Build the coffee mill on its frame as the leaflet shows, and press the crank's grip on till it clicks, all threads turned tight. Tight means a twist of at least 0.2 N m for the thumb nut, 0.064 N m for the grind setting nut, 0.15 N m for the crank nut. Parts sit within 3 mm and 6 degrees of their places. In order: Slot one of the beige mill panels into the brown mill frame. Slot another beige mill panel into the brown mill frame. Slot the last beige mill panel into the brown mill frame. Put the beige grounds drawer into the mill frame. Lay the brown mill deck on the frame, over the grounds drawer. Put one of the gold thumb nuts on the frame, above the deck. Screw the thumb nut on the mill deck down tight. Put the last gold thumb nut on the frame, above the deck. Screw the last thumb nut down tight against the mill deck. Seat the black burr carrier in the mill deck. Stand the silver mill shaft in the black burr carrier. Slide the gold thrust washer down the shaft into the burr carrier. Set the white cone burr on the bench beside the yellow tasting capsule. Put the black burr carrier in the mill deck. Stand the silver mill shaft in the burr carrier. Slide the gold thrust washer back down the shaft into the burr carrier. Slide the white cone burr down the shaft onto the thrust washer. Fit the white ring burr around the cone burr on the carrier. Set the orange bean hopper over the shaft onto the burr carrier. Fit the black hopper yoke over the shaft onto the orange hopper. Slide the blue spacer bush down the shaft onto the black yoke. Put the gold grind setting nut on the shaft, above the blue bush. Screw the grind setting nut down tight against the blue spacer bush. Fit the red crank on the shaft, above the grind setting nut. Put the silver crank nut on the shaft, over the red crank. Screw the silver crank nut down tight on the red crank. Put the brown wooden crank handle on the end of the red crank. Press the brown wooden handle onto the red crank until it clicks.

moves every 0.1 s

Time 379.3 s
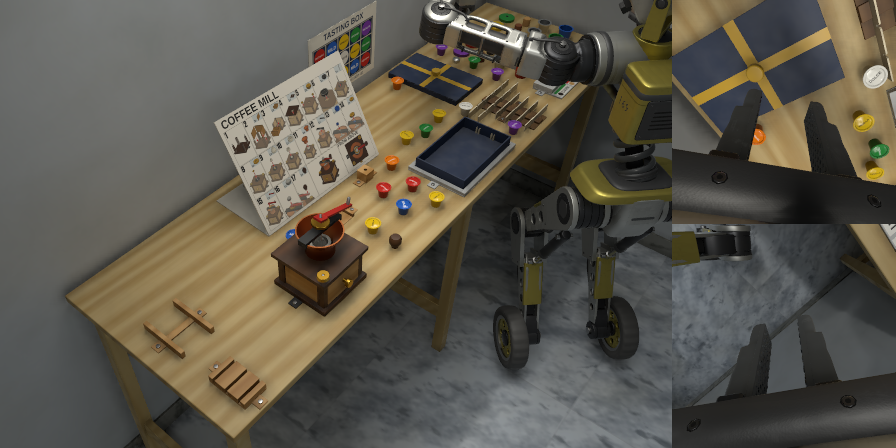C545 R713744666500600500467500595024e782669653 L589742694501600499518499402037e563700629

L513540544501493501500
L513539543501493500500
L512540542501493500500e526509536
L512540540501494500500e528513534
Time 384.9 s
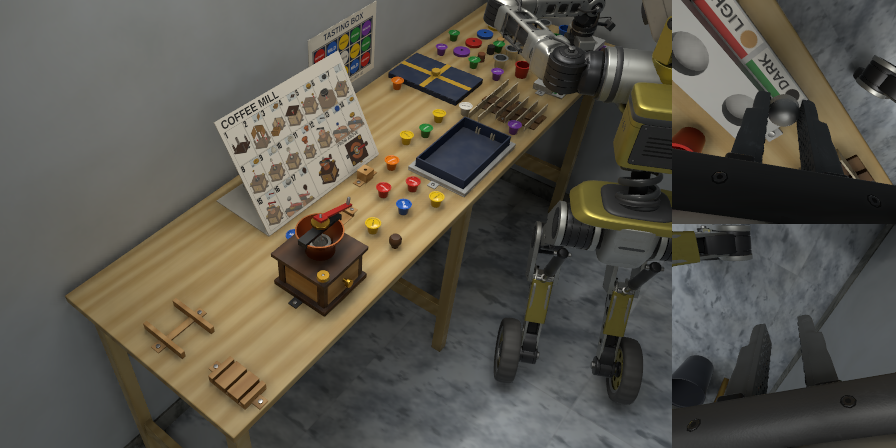C545 R736744621500600500502500600024e796669586 L679769678500600500498500400024e611706656

B454503422
B454503423
B456503426
R500500500 B459503430
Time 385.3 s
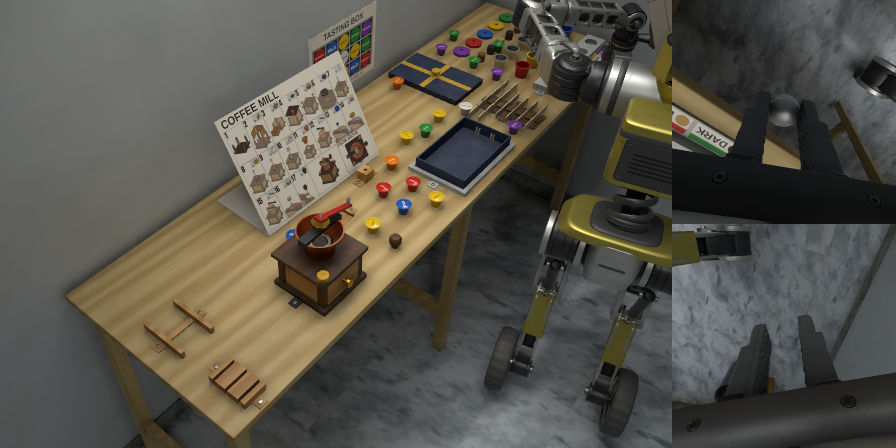C545 R742744588500600500525500597024e792669540 L700769657500600500475500403024e628706651

B462503436
B466502443
B471501452
R500500501 B477501461
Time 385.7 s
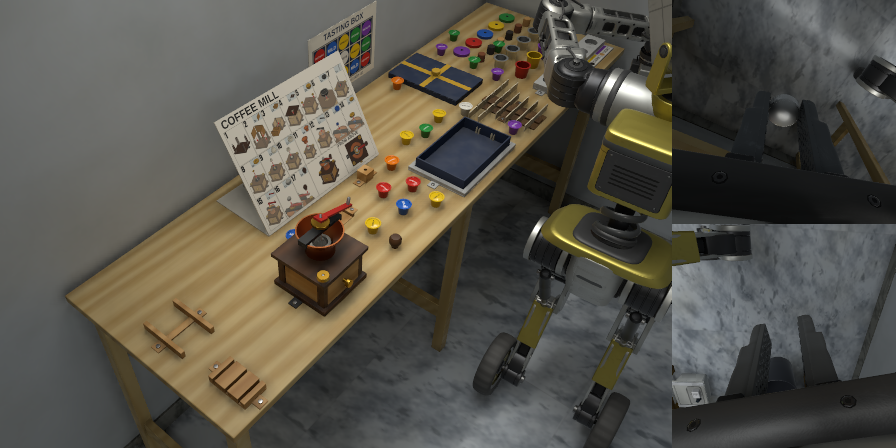C545 R741744563500600500542500591024e781669507 L712769638500600500458500409024e640706645

B483501472
L499500501 B490500482
R500500501 B496500493
L500500501500499500500 B495500501
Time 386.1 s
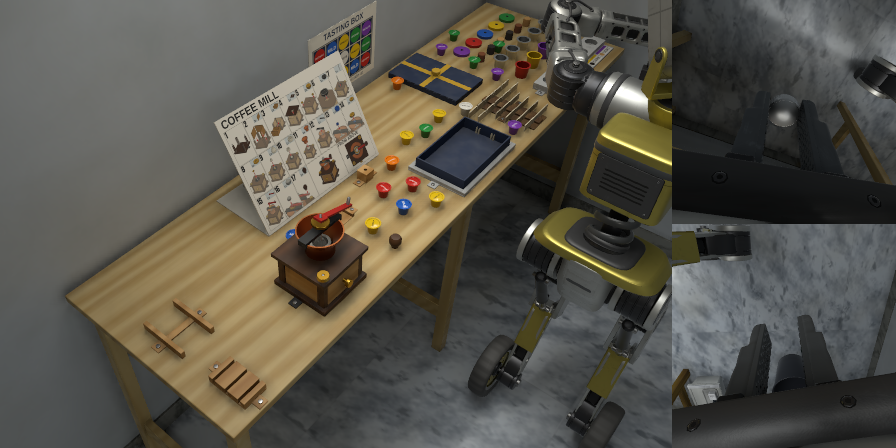C545 R740744555500600500547500588024e776669496 L715769632500600500453500412024e644706643

B489500507
B479499511
L499499499 B470499515
B462499519
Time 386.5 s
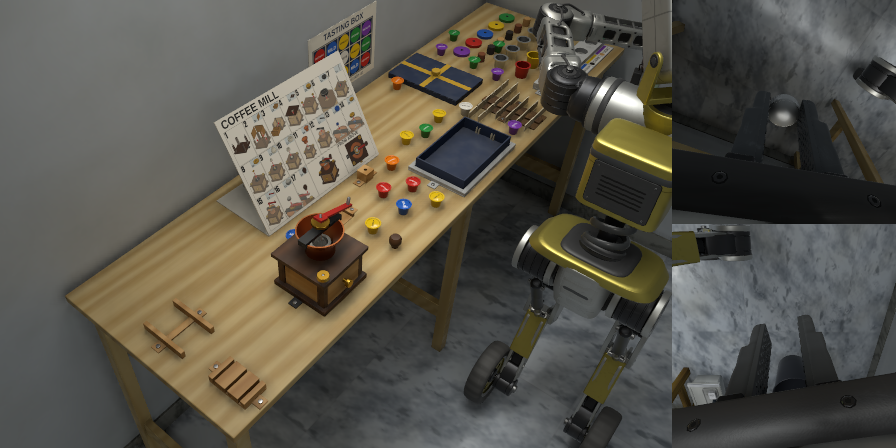C545 R734744551500600500545500590024e772669494 L706769627500600500456500410024e635706636

B456499523
R499500500 L499500500 B450499527
B444499530
B439499532
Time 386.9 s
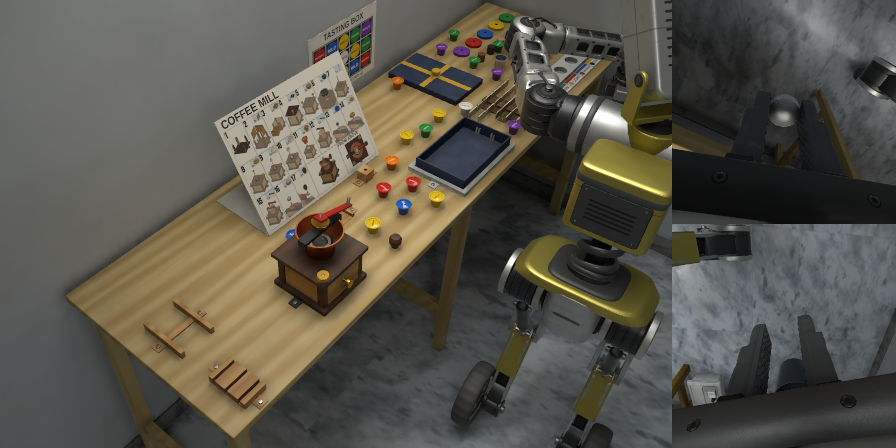C545 R717744540500600500537500593024e760669486 L684769614500600500464500407024e612706617

B435498533
R500500500 B433497535
B431497536
B431498537
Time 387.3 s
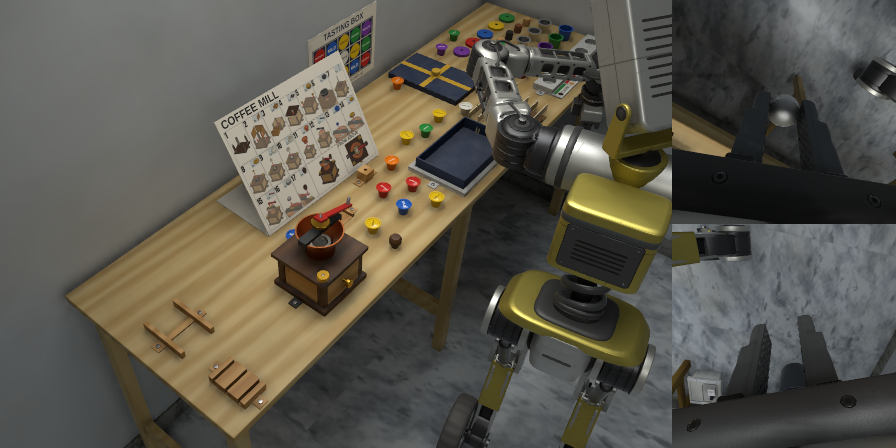C545 R696744523500600500527500596024e745669474 L655769592500600500474500403024e584706588

B431498536
B433498535
B436498534
B440498532
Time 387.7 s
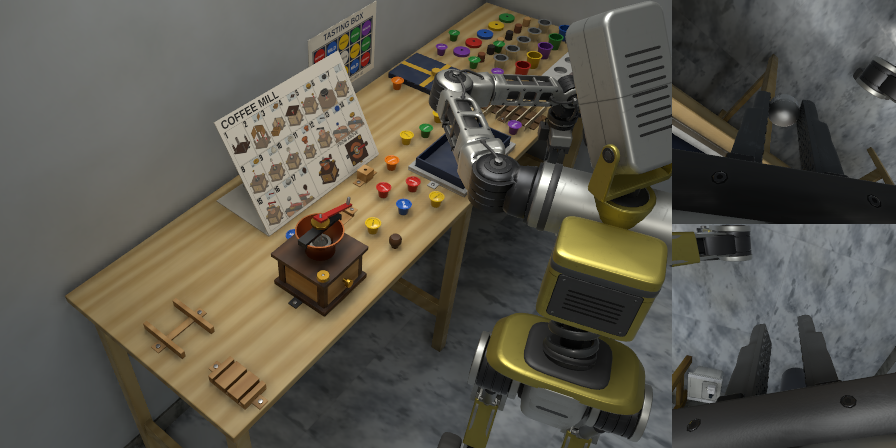C545 R677744503500600500517500599024e731669460 L629769568500600500485500401024e558706556

B444498529
B449499526
B456499523
B463499520
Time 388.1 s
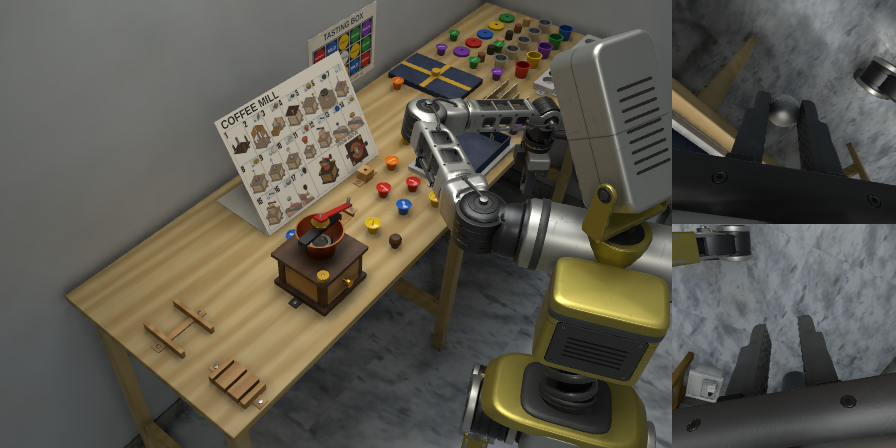C545 R664744487500600500508500600024e722669448 L611769547501600500493500400024e541706530

B471500516
R501500500 L501500500 B479500511
B487500507
hold
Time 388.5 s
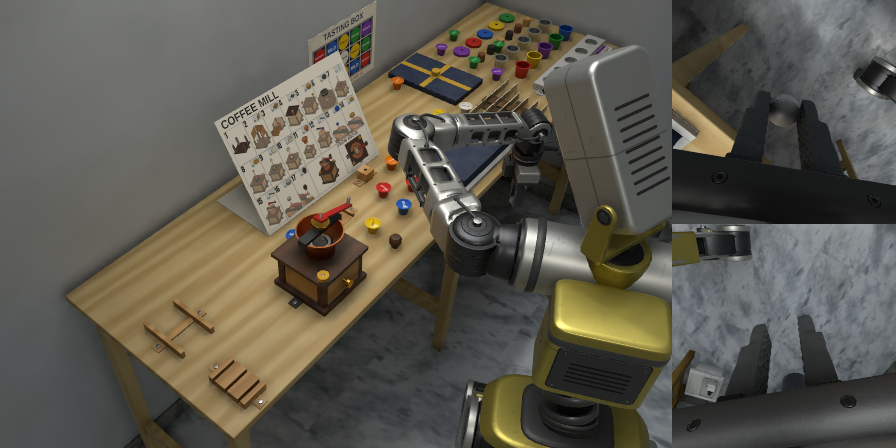C545 R659744479500600500505500600024e718669443 L604769538500600500497500400024e535706517

B502500506
B507500515
B511500527
R499500501 L499500501 B515501537
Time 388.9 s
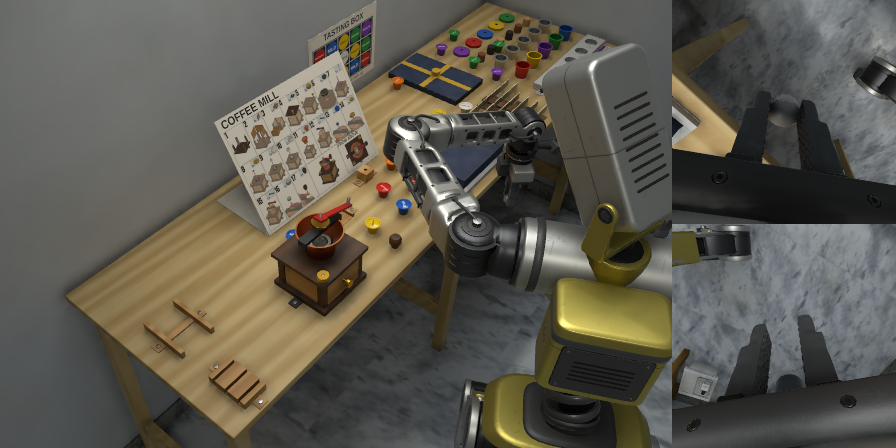C545 R657744484500600500500500600024e717669450 L599769540500600500501500400024e531706517

B518501547
B521501555
B524501562
B527502568
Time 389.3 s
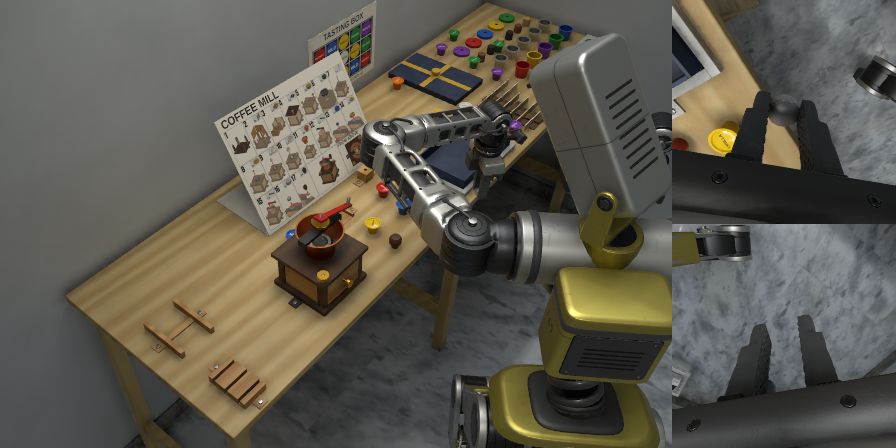C545 R648744501500600500484500599024e712669477 L581769547500600500517500401024e518706512

L499501500 B529502573
B530502576
B531502578
B531502578
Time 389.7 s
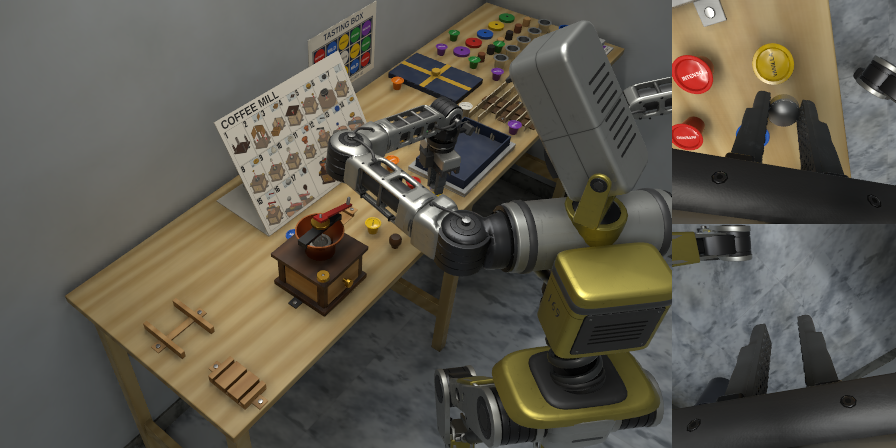C545 R630744522500600500462500592024e698669513 L554769551500600500539500408024e501706503

R499500500 B531502577
B530502575
B528502571
B526502566
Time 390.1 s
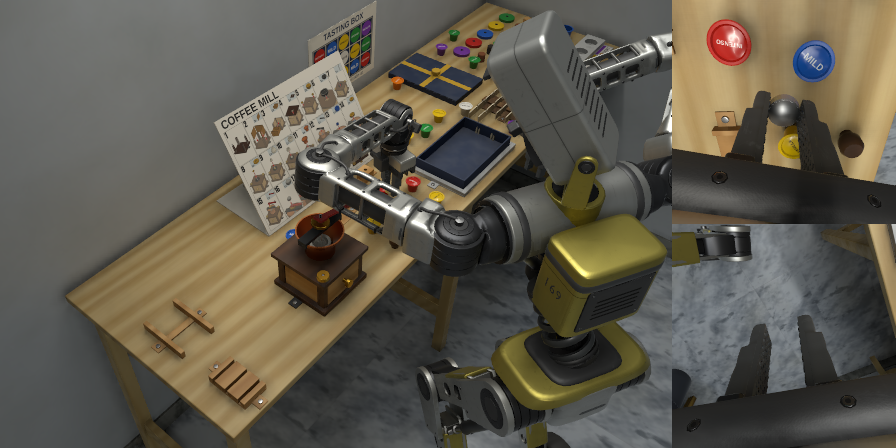C545 R607744538500600500442500581024e676669545 L527769549500600500559500419024e486706490

B524502560
B521501552
R501500500 B517501543
L501499500 B513500533
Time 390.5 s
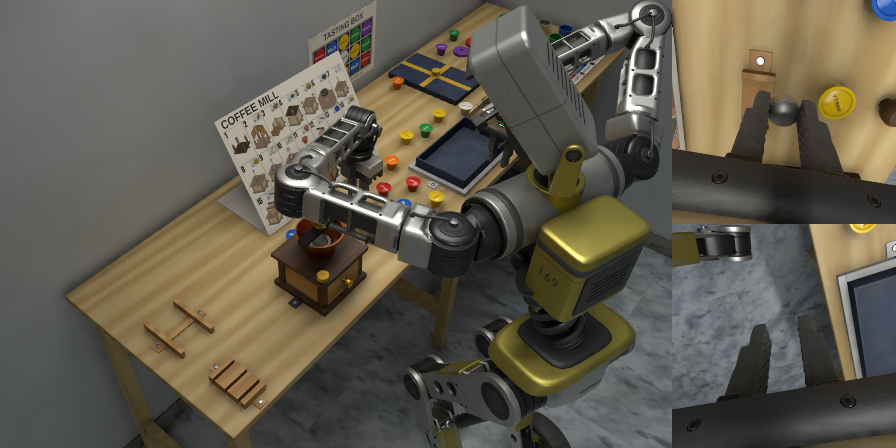C545 R589744546500600500429500571024e656669564 L509769544500600500572500430024e478706479

B509500523
B505500513
R501500500 L501500501
hold
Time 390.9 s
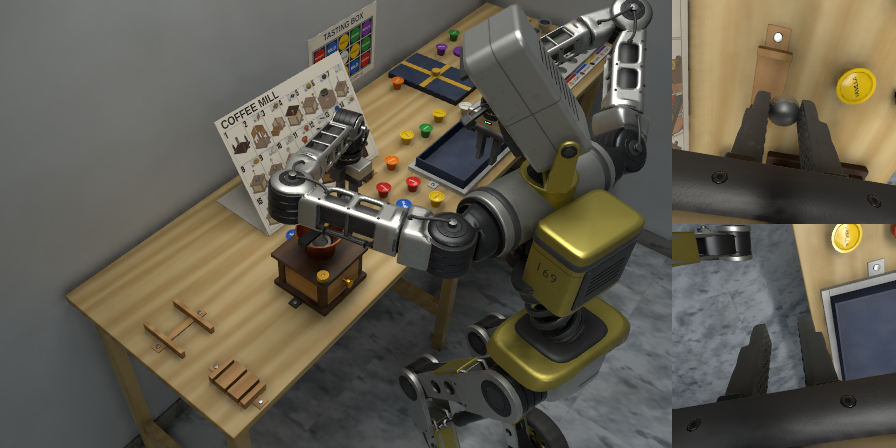C545 R584744548500600500426500567024e650669569 L504769542500600500575500434024e476706476

hold
hold
hold
R491501497498500502506 L494493500500496500500
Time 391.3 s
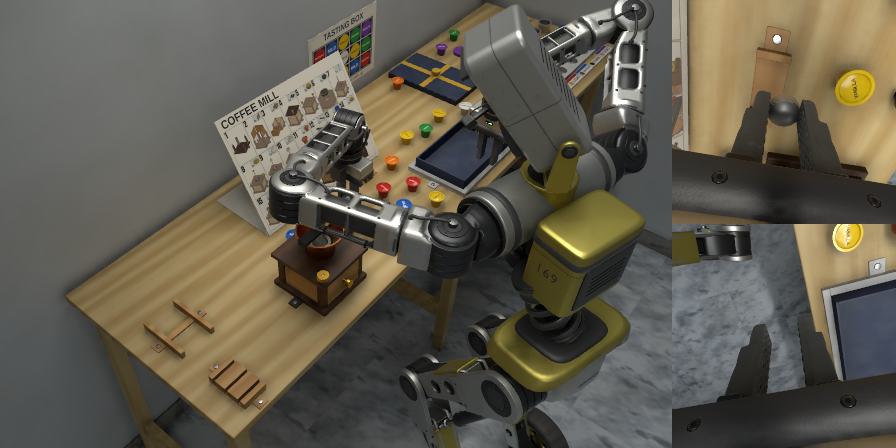C545 R584744547500600500426500567024e651669569 L504769542500600500575500434024e476706476

R480502492495500504500 L486484499500491500500
R465503486490500509500 L479473494500483500500
R453503481484499514500 L476464488500476500500
R447502478480499518500e483522513 L478460481500470500500
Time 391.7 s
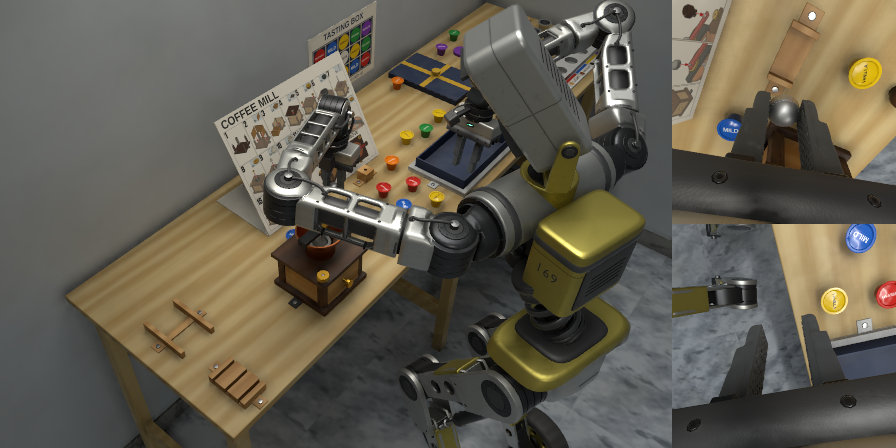C545 R568746541484597482425500567030e644673573 L495756539500600501591500459024e474702471

R444502477477499520500e484530515 L482462475499467500500
R444501477475499522500e485538516 L488465472499466500500
R446499478474500523500 L492469470499466500500
R447498479474500523500 L495472467499466500500
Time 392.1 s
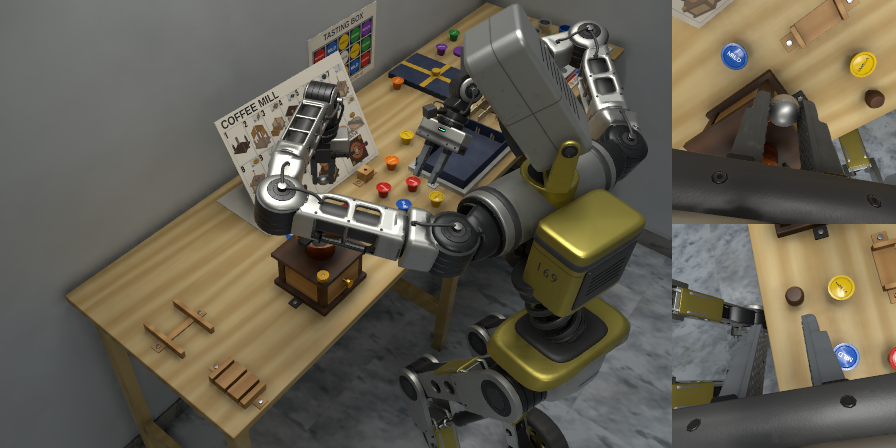C545 R544746531456574450425500566030e636689579 L490741526500600500600500509024e472696458

R447498479474499522500 L497474466499466500500
R446498478475499522500 L500476464499466500500
R447497478475500521500 L502479461499466500500
R449498478477500519500 L505482457500466500500
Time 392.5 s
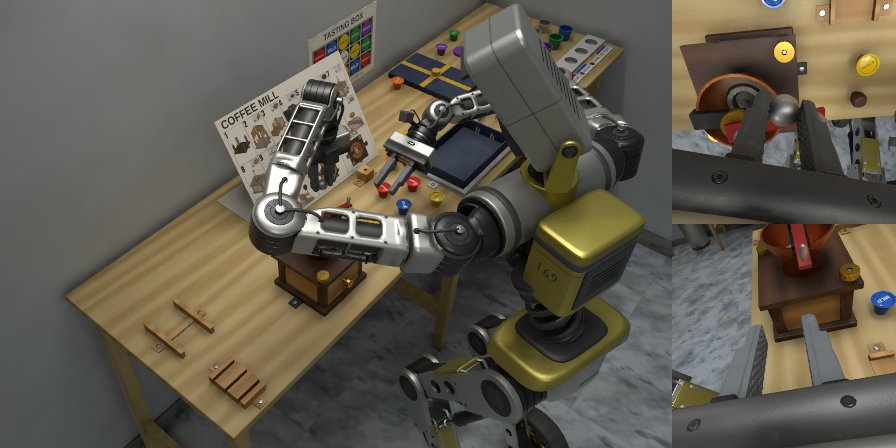C545 R520745522440535428424501565030e625717580 L489731510500600500582500557024e471693444

R453499480481500516500 L507485455500468499500
R464499483487501512500 L508494459499473499500
R477500487493501507500 L507503466499479500500
R489500493497500503500 L506510477499486500500
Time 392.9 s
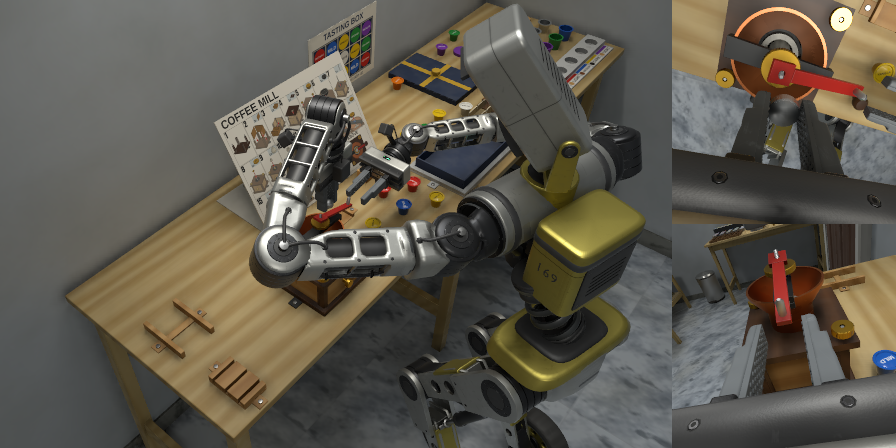C545 R507745516436513424424500565030e613737572 L492730493500600500555500583024e472696428

R497500498499500501500 L504513488500491500500
L502509495
L500503499
hold
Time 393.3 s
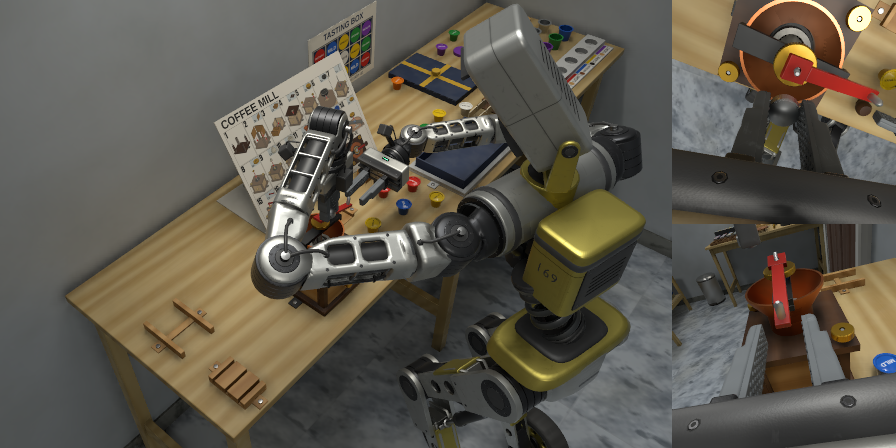C545 R506745516436513424424500565030e613738571 L493733491500600500551500586024e473698425

hold
hold
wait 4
R496500495
R492500489499501500500
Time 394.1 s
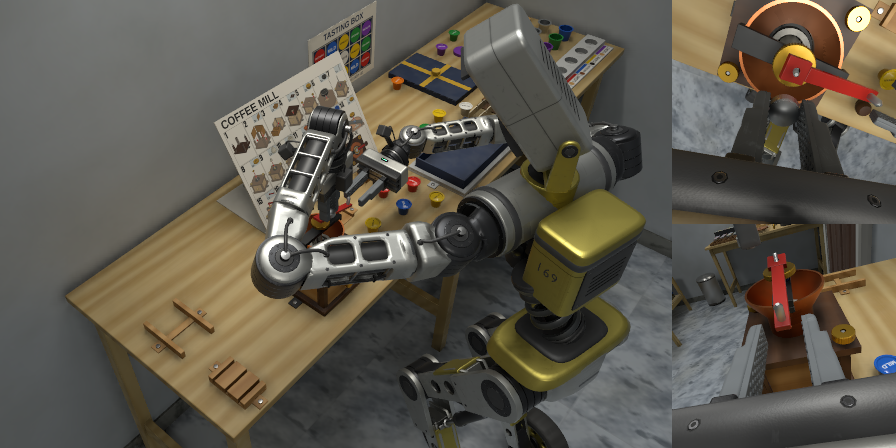C545 R505745514436512424424500565030e612738571 L493733491500600500551500586024e473698425

R490500487
R491501488e490497497
R495501493
hold
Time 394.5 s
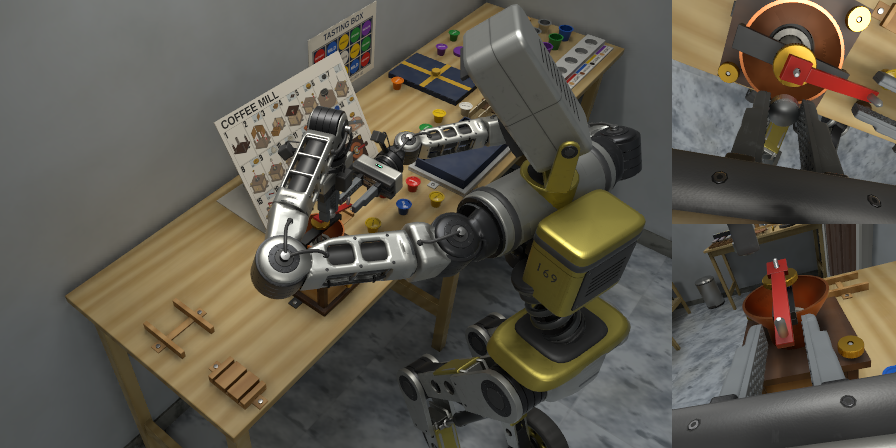C545 R502745511435512425424500565030e608737570 L493733491500600500551500586024e473698425

R500500500
R500500500501500500482
hold
hold
hold
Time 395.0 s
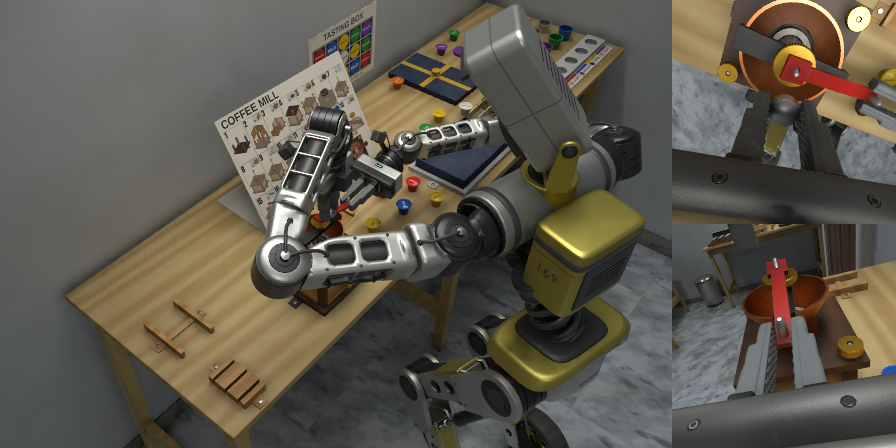C545 R502745511435513425424500565013e608737570 L493733491500600500551500586024e473698425

R500499500501500499500
R500497500504500497500
R500495500506500495500
R500494501508500493500
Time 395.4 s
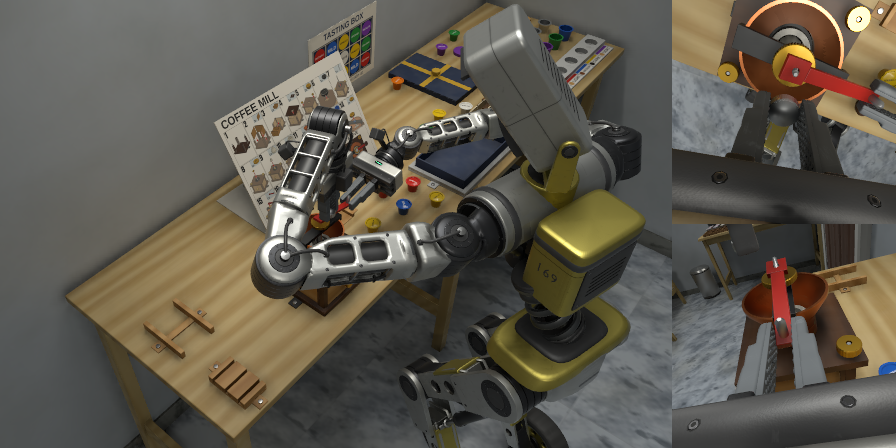C545 R502744511436519426424500566014e607731572 L493733491500600500551500586024e473698425

R500493501509499492500
R500493500509499493500
R500494499508500493500
R500496499507500494500
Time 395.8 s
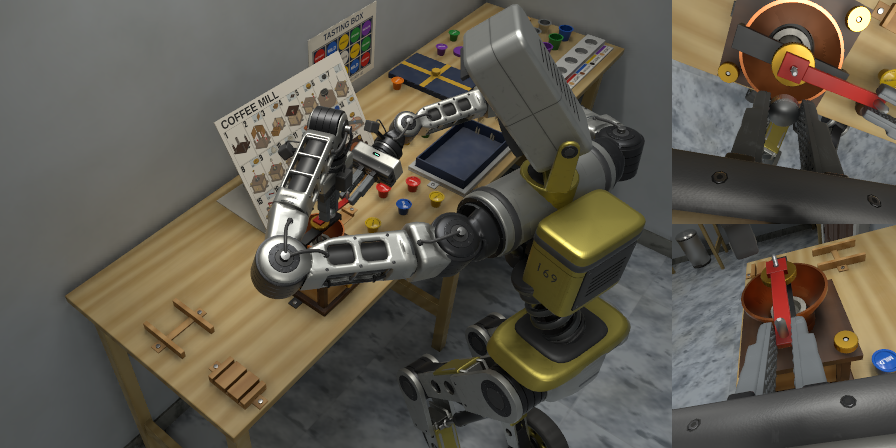C545 R502741511439536429424500565014e603715574 L493733491500600500551500586024e473698425

R500498500505500496500
hold
hold
hold
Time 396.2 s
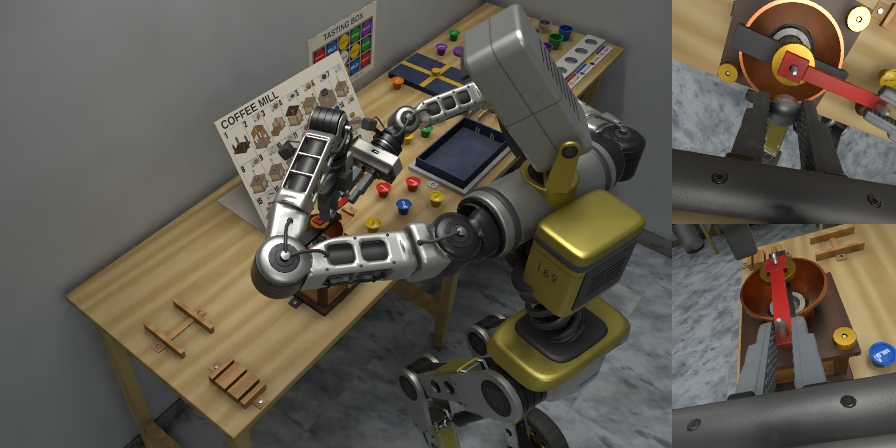C545 R502740511441541431424500565014e602710573 L493733491500600500551500586024e473698425

L495501504
L490502507e500496503
L489502508
L490501507
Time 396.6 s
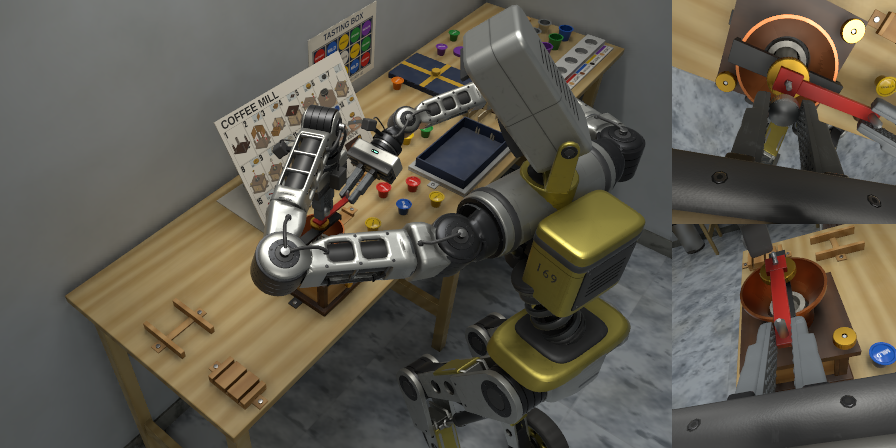C545 R502741511441541431424500565014e602711573 L490733493500600500551500586024e473697426

L494503505
L497504502
L499505501
L500507500
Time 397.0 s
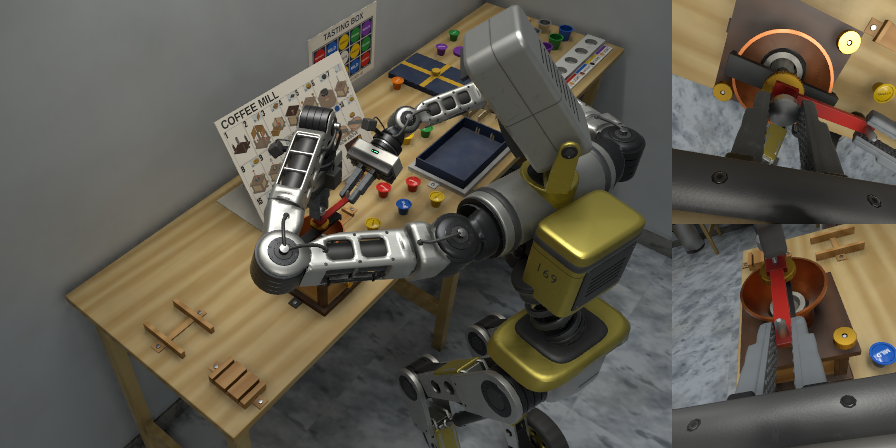C545 R502741511441541431424500565014e602711573 L488735495500600500551500586024e473697427

L500508500
L500507500
L500505500500500499500
hold
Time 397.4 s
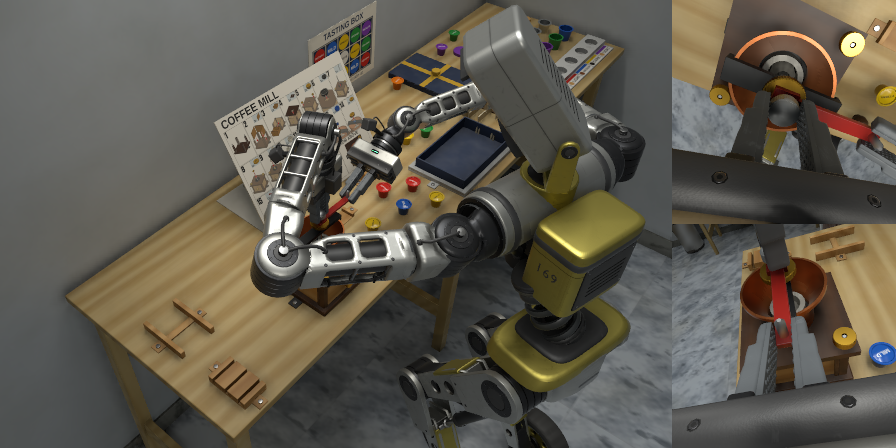C545 R502741511441541431424500565014e602711573 L488738495500600500551500586024e473698426

hold
L501500500500523500500
L501500500500547500500
L500500500501556500500
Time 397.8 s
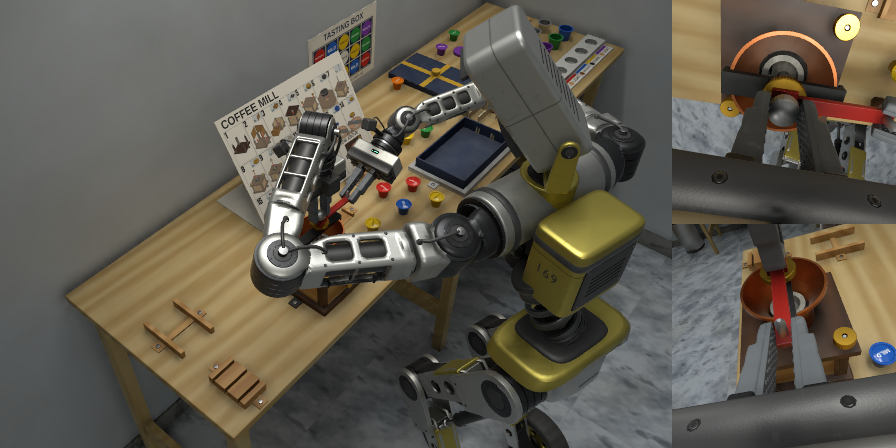C545 R502741511441541431424500565014e602711573 L488738495500600499577500564024e473699426

L500500500501556499500
L500500500501556499500e501498499
L500500500501556500500
L500500500501556500500
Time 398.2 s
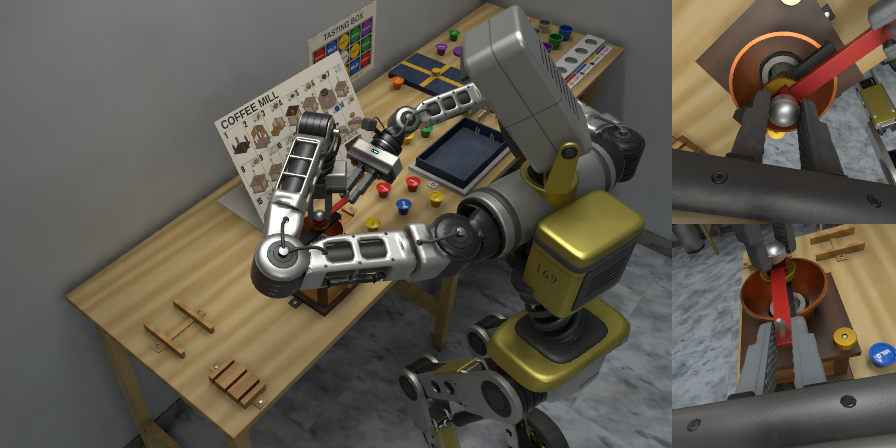C545 R502740511441541431424500565014e602711573 L488738495501600500599499485024e473699426

L500500500500556500500
L499500500500557500500
L499500500501557500500
L499500500501556500500
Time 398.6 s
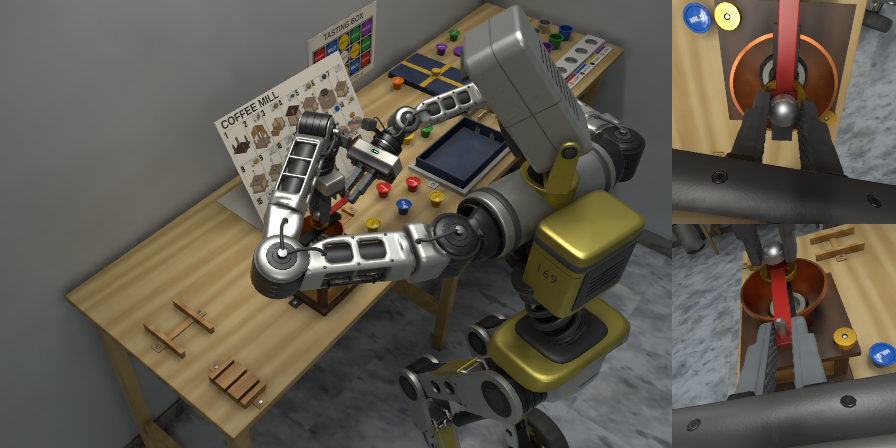C545 R502740511441541431424500565014e602711573 L488738495501600500554499416024e472700427

L499500500501556501500e500500499
L499500501501557501500
L500500501501557500500
L500500501501556500500
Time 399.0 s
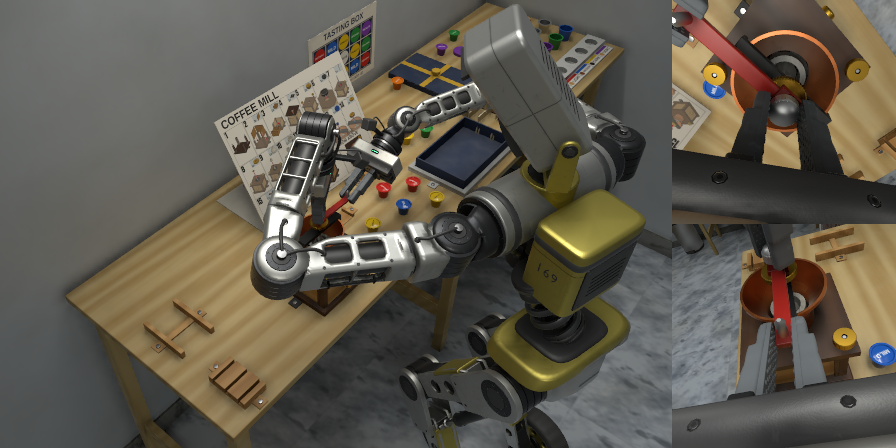C545 R502740511440541431424500565014e602710573 L488738495501600499472500404024e472701427

L500500501501556500500e500500498
L500500500501557500500
L500500500501557500500
L500500501501556500500
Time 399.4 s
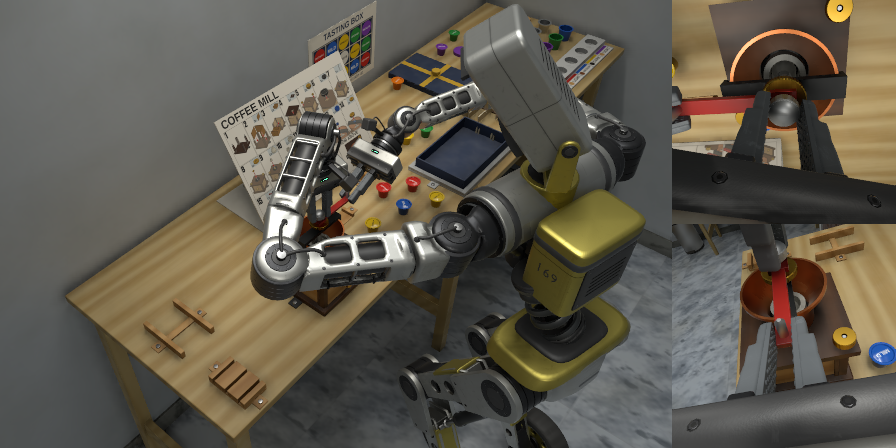C545 R502740511440541431424500565014e602711573 L488738495500600500409500458024e472701427

L500500501501552500500
R500500499500499500500 L501500501500533500500e500498500
R500500499 L501500500500512500500
hold
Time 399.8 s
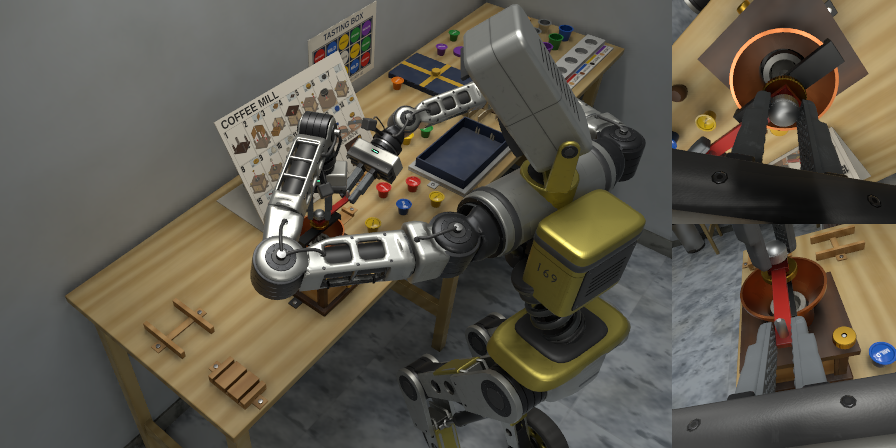C545 R502741511441541431424500565014e602711573 L488738495500600500400500507024e472701427

L500500500
L500500500500500499510
L500500500500500499508
hold
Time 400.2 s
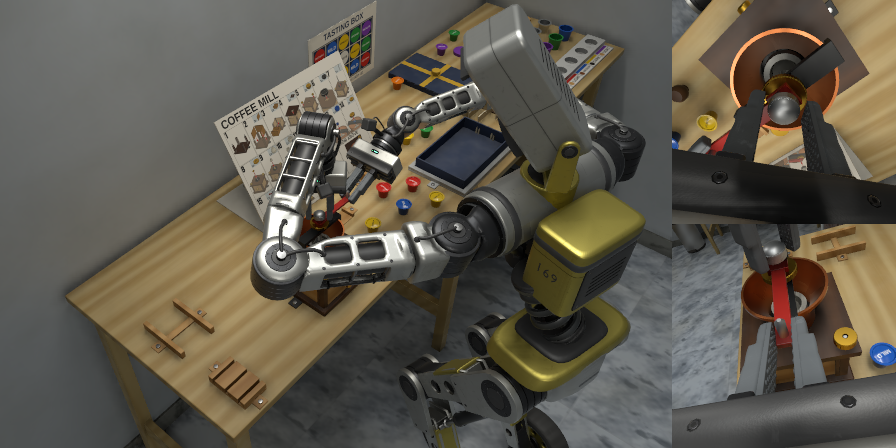C545 R502741511441541430424500565014e602711573 L488738495501600500400501507032e472701427

hold
L500500500500496500500
L500500500500475500500
L500500500500453500500
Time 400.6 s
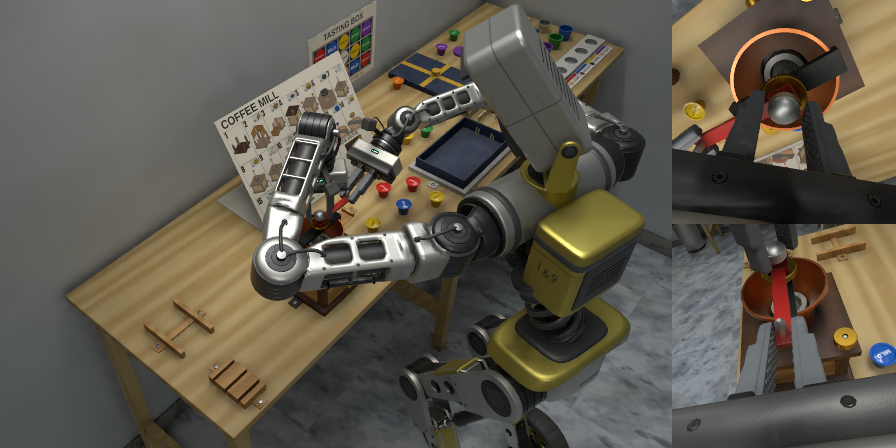C545 R502741511441541430424500565014e602711573 L488738495501600500402501481032e472701427

L500500500499443500500
L500500500499441500500
L500500500499441500500e501495500
L500500500500441500500
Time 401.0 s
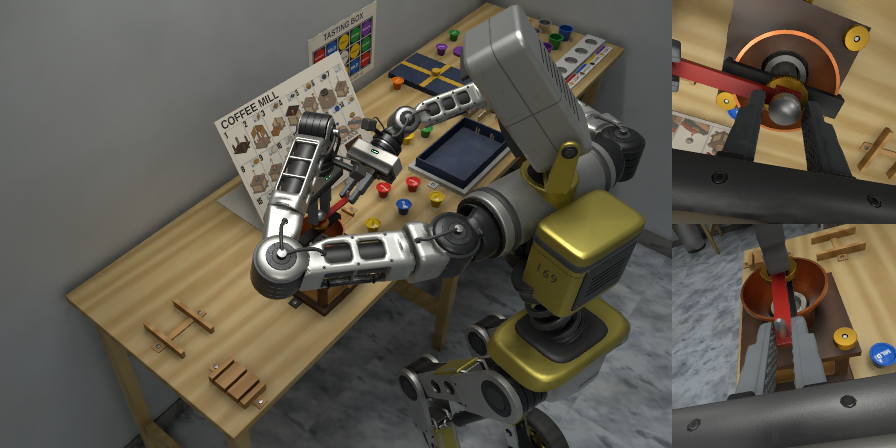C545 R502741511441541430424500565014e602711573 L488738495501600499452500412032e472701427

L500500500500440501500
L500500500499440500500
L500500500500441500500
L500500500500441500500
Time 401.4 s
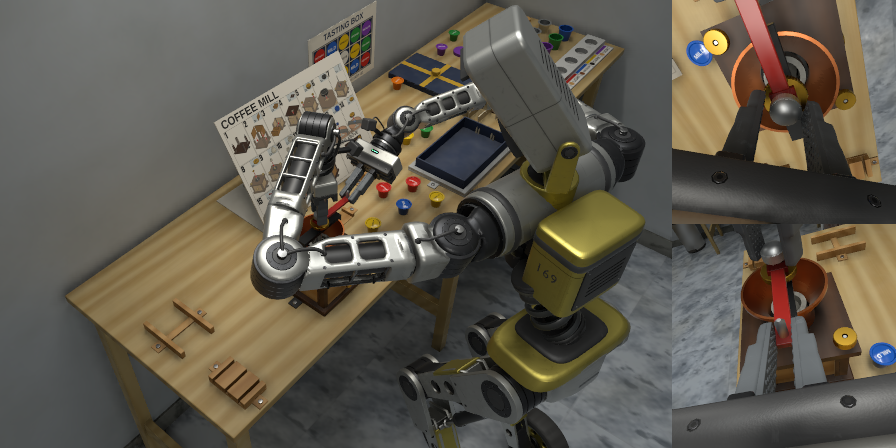C545 R502741511441541430424500565014e602711573 L488738495501600500539500408032e472700427

L500500500500440500500e501496500
L500500500499440500500
L500500500499441500500
L500500500500441500500
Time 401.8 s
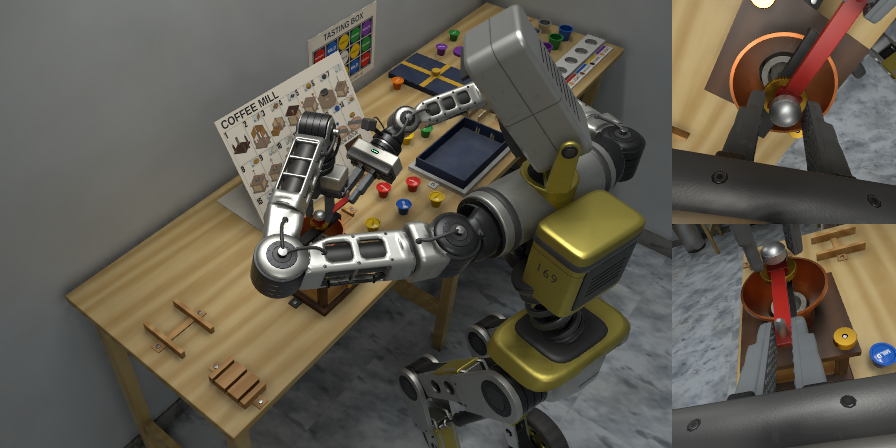C545 R502741511441541430424500565014e602711573 L488738495501600499596499473032e472700427

L500500500500441501500
L500500500499441500500
L500500500499441500500e500497499
L500500500500440500500
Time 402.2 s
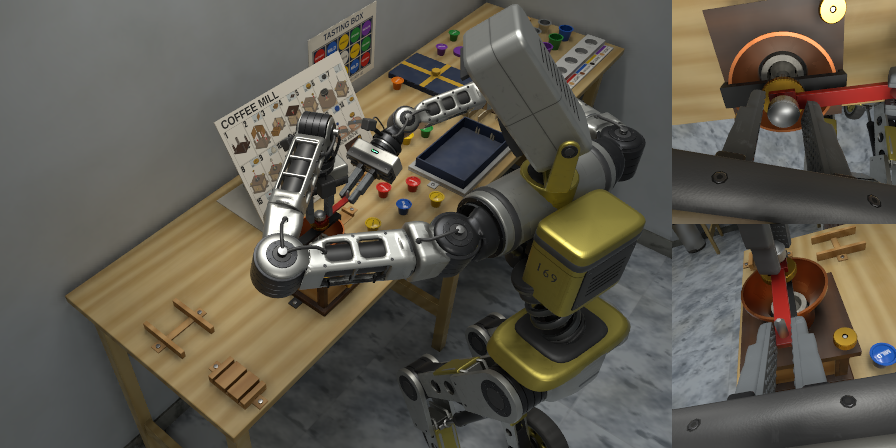C545 R502740511441541430424500565014e602711573 L488738495501600500582500558032e472699426

L500500500500440501500
L500500500499441500500
L500500500499441500500e501495500
L500500500500440500500
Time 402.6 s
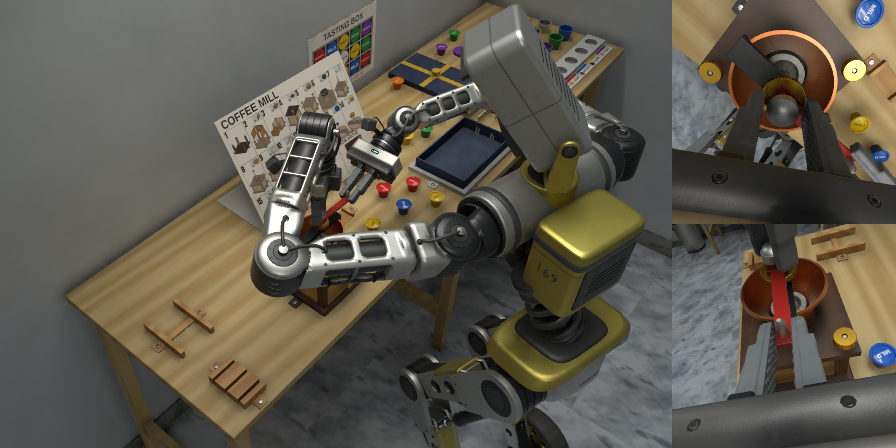C545 R502741511441541430424500565014e602711573 L488738495501600499505500600032e473698426

L500500500500440500500
L500500500499441500500
L500500500499441500500
L500500500500445500468
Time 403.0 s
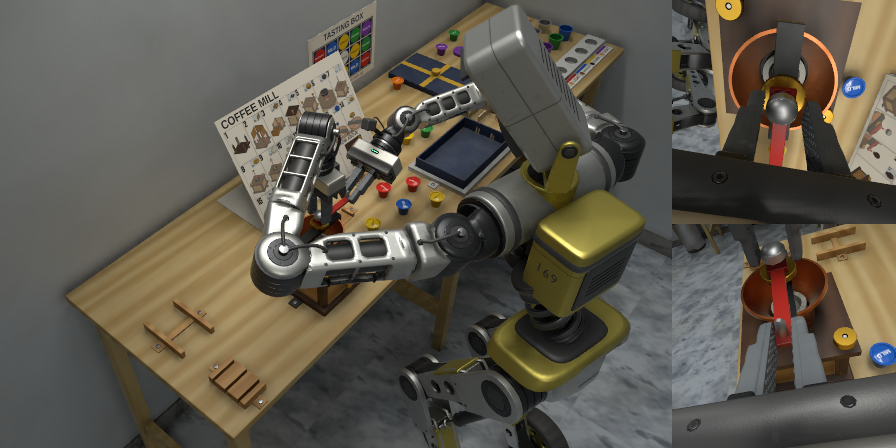C545 R502741511441541430424500565014e602711573 L488738495501600500426501567032e473698426

L500500500500465500500
hold
hold
L500500500500504500500
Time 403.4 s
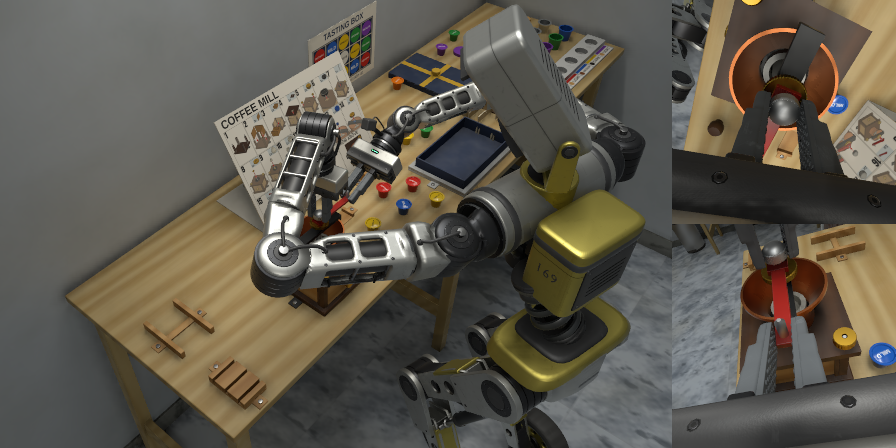C545 R502741511441541430424500565014e602711573 L488738495501600500414501551024e473698426

L500500500500525500500
L500500500500547500500e500498500
L500500500501557500500
L500500500501559500500
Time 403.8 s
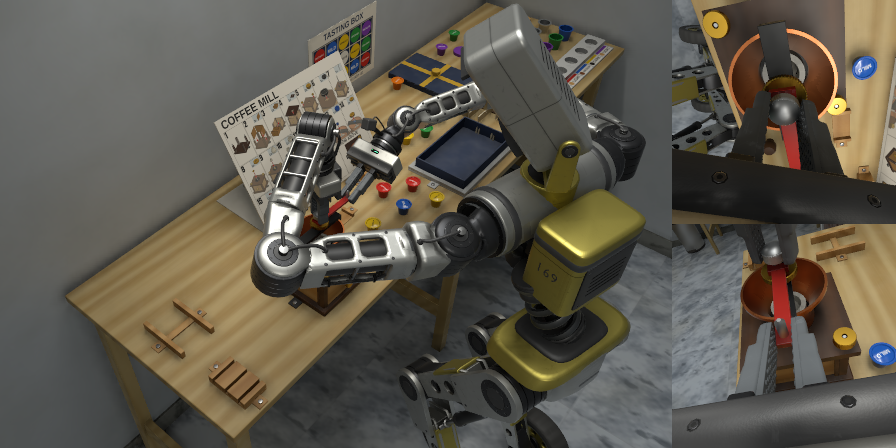C545 R502740511441541431424500565014e602711573 L488738495501600500466501594024e473698426

L500500500501560500500
L500500500501560500500
L500500500501559500500e501498500
L500500501501559500500
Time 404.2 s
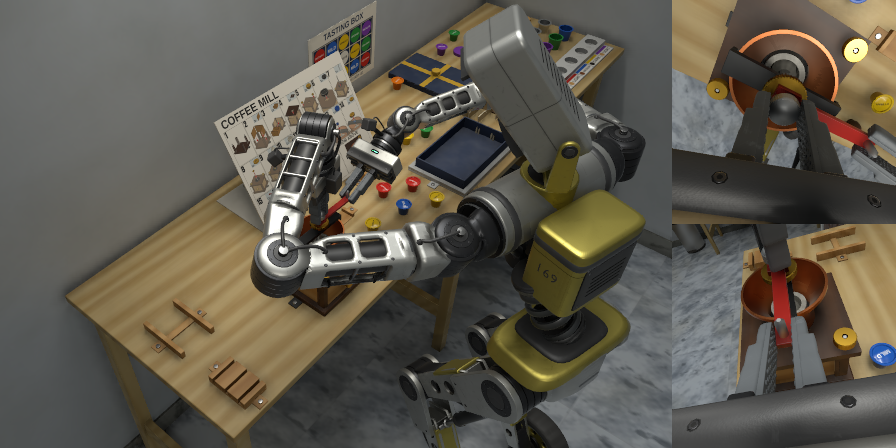C545 R502741511441541430424500565014e602711573 L488738495501600499552500585024e473699426

L500500501501560500500
L500500501501560500500
L500500501501559499500
L500500500501559499500
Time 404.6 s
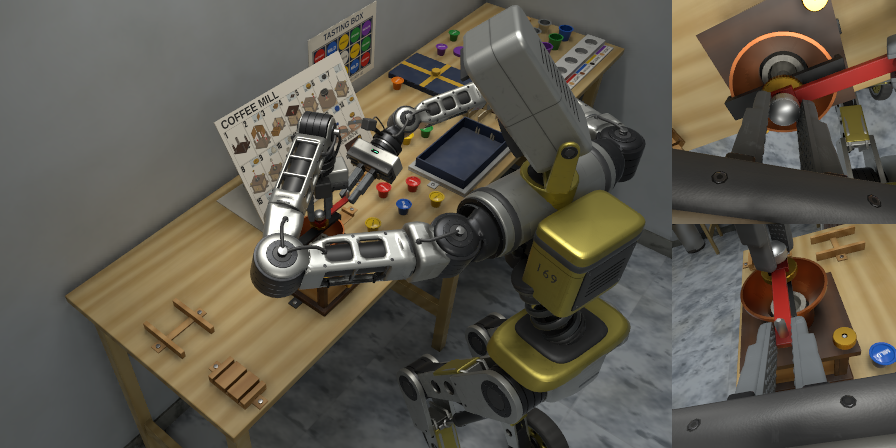C545 R502741511441541431424500565014e602711573 L488738495500600499599500512024e472699427

L500500500501560499500e500501497
L500500500501560499500
L500500500501559500500
L500500500501559500500
